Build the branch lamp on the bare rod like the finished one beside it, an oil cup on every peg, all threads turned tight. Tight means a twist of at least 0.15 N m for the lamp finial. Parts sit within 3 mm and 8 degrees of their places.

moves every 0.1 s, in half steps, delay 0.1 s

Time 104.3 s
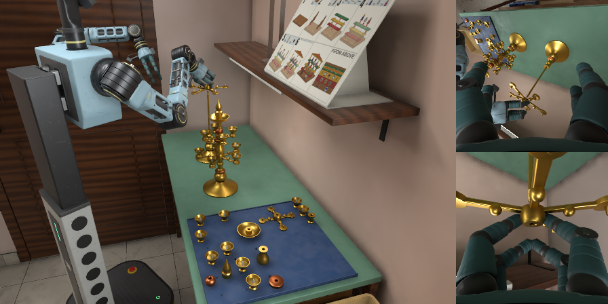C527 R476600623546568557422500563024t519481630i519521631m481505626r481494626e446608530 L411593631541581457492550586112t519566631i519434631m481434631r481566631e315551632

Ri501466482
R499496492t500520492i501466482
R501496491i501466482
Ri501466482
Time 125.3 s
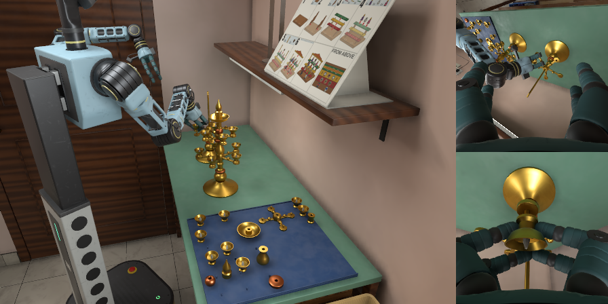C527 R463654610526591531424501565016t519479609i519510608m481507607r481493607e441619518 L411593631541581457492550586112t519566631i519434631m481434631r481566631e315551632

hold
hold
hold
R500498494
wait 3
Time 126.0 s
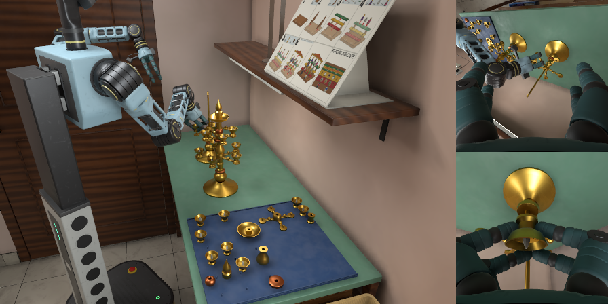C527 R463654610526591531424500565016t519479609i519511609m481508607r481493607e441619518 L411593631541581457492550586112t519566631i519434631m481434631r481566631e315551632

R501500497507502495500
R501502497509500490500
R501508497509500490500
R499510498
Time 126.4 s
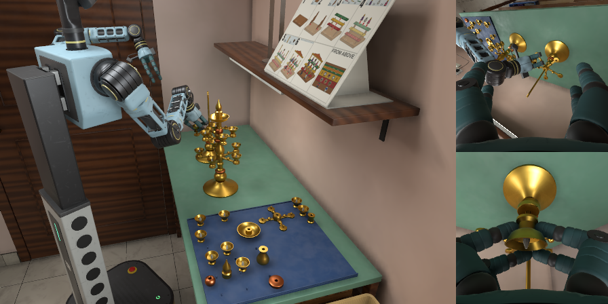C527 R463654610530589533424501565016t519479609i519511609m481508607r481493607e441620517 L411593631541581457492550586112t519566631i519434631m481434631r481566631e315551632

R499514498
R501514497
R501512497
R501508496
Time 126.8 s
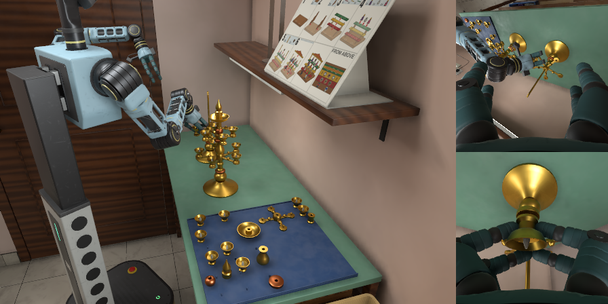C527 R463657610531589535424501565016t519479609i519511609m481508607r481493607e441621516 L411593631541581457492550586112t519566631i519434631m481434631r481566631e315551632

hold
hold
hold
R499500498500502500500t500502499i500498498
R501498497500504500500t500501500i500499500
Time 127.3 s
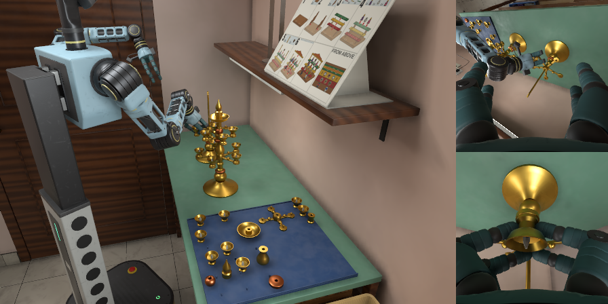C527 R463657610531589535424501565016t519479609i519511608m481508607r481493607e441621515 L411593631541581457492550586112t519566631i519434631m481434631r481566631e315551632

R501498497500506500500t500499500i500501500m500501500r500499500
R501498497501506502500t500497500i500503500m500503500r500497500
R501498497500506500500t500496501i500505500m500506500r500494500
R498498494500506500500t500487508i500518503m500518504r500482504
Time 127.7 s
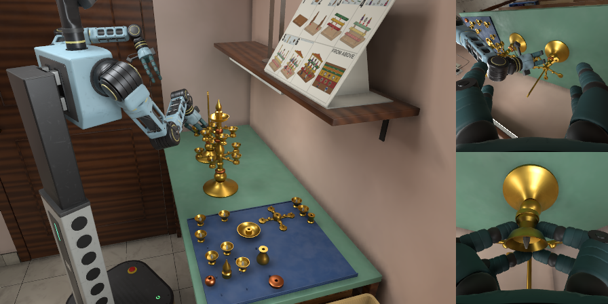C527 R463657610532589534426501567019t519477610i519512609m481509607r481492607e440621516 L411593631541581457492550586112t519566631i519434631m481434631r481566631e315551632

R487492481t500491506i500515503r500483504
R473484465t500498501i500511502m500514504r500486504
R459472451t500504497i500504501
R451466441
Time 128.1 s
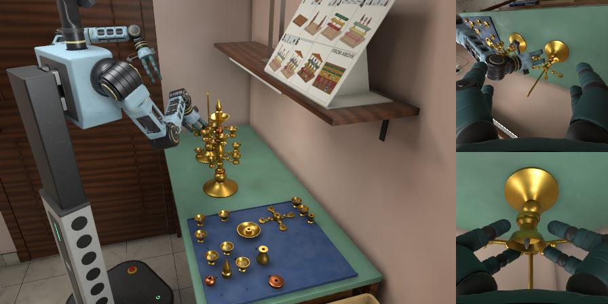C527 R462656608532589533427501569042t519468615i519526611m481524611r481476611e440622514 L411593631541581457492550586112t519566631i519434631m481434631r481566631e315551632

R450474433502506499500t500502498
R457490422503514497500r500499500
R466516406504524494500
R476538392506534494500
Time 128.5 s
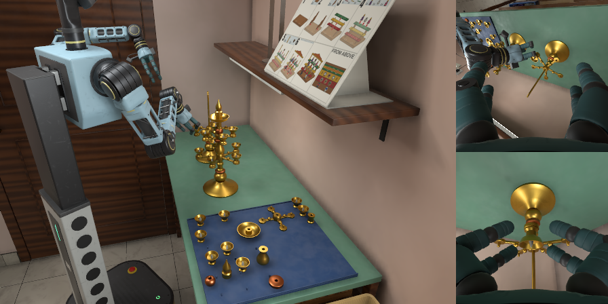C527 R453652598534588533429501571039t519472612i519527612m481527612r481473612e437626506 L411593631541581457492550586112t519566631i519434631m481434631r481566631e315551632

R487554381506542494500
R495562379504544494500
R501562379502546495500
R507562378501546496500
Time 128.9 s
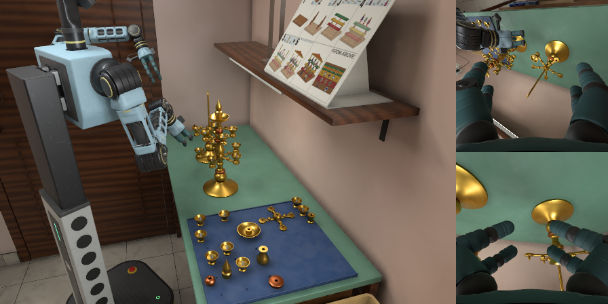C527 R451659579544585528446500584039t519473612i519527612m481527612r481473612e432631489 L411593631541581457492550586112t519566631i519434631m481434631r481566631e315551632

R511556377499548498500
R515552376499548503500
R516546373498546505500
R517540371498546507500
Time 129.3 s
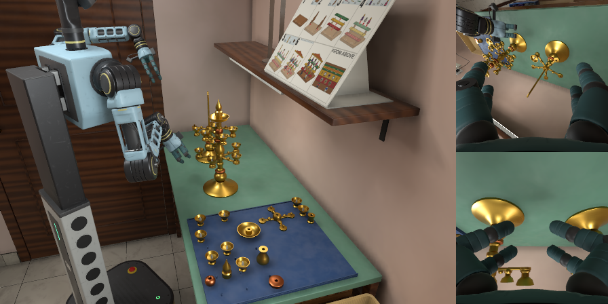C527 R452669558550585516471500596039t519473612i519527612m481527612r481473612e427631474 L411593631541581457492550586112t519566631i519434631m481434631r481566631e315551632

R517534371498546507500
R517530371499546509500
R521528369499546509500
R526528370499546509500
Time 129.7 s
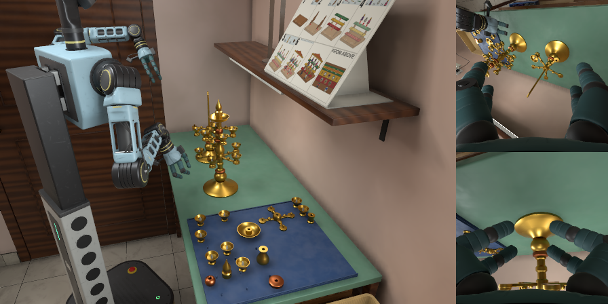C527 R455676536549587502497499600039t519473612i519527612m481527612r481473612e423627459 L411593631541581457492550586112t519566631i519434631m481434631r481566631e315551632

R538528374498546507500
R551530382500546506500
R572526393499546504500
R590518406501546504500
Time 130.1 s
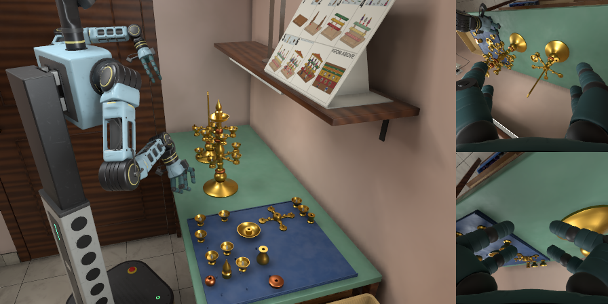C527 R460681515543590490524500597039t519473612i519527612m481527612r481473612e421621446 L411593631541581457492550586112t519566631i519434631m481434631r481566631e315551632

R603502421501546502500
R611488431501546502500
R610484439501542502500
R602486447501538502500
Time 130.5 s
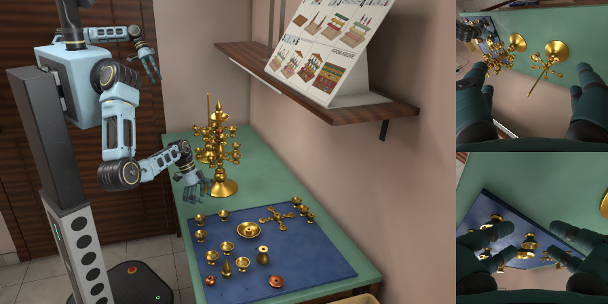C527 R474683501538591481546500589039t519473612i519527612m481527612r481473612e423619444 L411593631541581457492550586112t519566631i519434631m481434631r481566631e315551632

R580498456501526502500
R554510468500516500500
R527512482
R512508492
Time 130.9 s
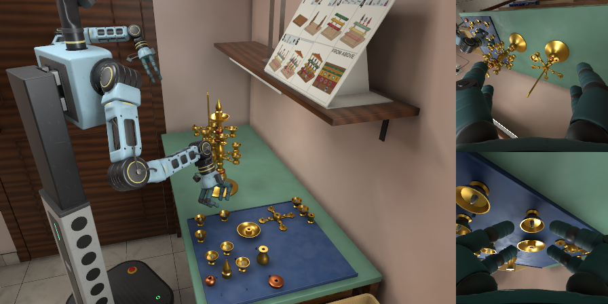C527 R491682492531591474564500577039t519473612i519527612m481527612r481473612e428620446 L411593631541581457492550586112t519566631i519434631m481434631r481566631e315551632

hold
R499500498500500500500
hold
hold
hold
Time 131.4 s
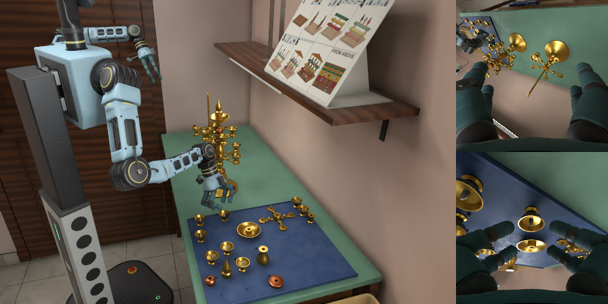C527 R493683491531591473565500576039t519473612i519527612m481527612r481473612e428620447 L411593631541581457492550586112t519566631i519434631m481434631r481566631e315551632

hold
R498500501
R496500501
hold
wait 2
